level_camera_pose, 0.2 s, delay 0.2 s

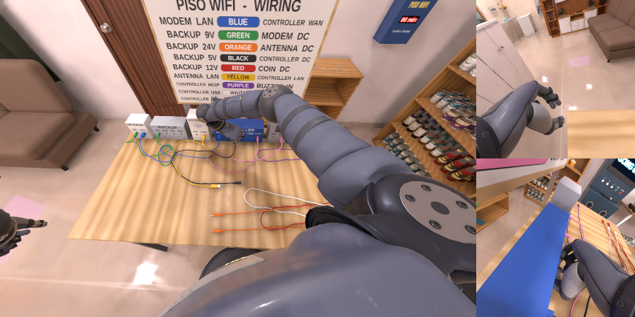R -18 589 542, 2 99 17, 99 -1 -11, 0, tips 15 37 106, 18 57 108, 6 45 63, -10 43 56, -22 42 51. L -549 449 99, -12 93 34, 94 0 33, 22, tips 14 -28 124, 23 -65 125, 7 -66 125, -10 -40 66, -22 -39 59. Base. Head -26 54. Camera 624, 0 81 59, 100 0 0
R496647386502599517599499489000t500500500i500500500m500500500r500500500l500500500 L363612275488593534594500533022t500500500i500500500m500500500r500500500l500500500 B500500500 E500500

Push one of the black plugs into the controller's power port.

R495647386502599517599500489001t500498500i500502500r500501500l501499501 L363612275488593533594500533022l500500499
